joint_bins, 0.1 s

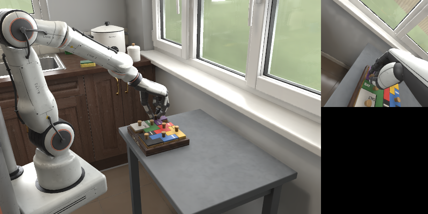R joints -4 -14 136 -48 30 50, 526 -13 73, 5 -3 -100, 93 -37 6, 6, tips 20 50 177, 34 78 179, 8 76 178, -15 61 79, -31 59 72. Torso joints 330. Camera -263 -865 616, 64 66 -40, 71 -70 -3

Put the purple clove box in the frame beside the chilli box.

128 128 128 128 128 128 0 128 128 128 128 128 128 128 128 128 128 128 128 128 128 128 128
